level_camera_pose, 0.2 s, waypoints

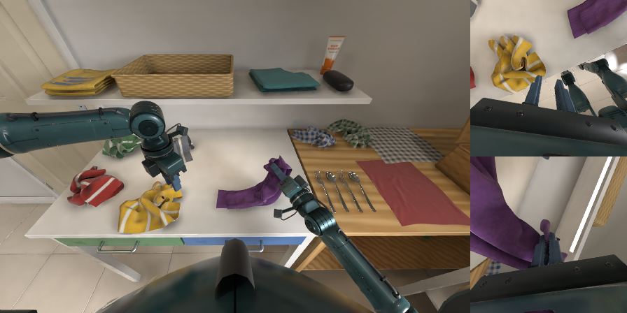R 140 427 400, -44 -7 90, -56 -76 -33, 5. L -179 385 299, 0 100 0, 78 1 -63, 26. Base. Head 0 43. Camera 1391, 0 68 73, 100 0 0
R535607350456493590444424467005 L455596325500600500578501437026 B500500500 E500500

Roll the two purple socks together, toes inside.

R535607350457494590420457458002 B501501500 E501499
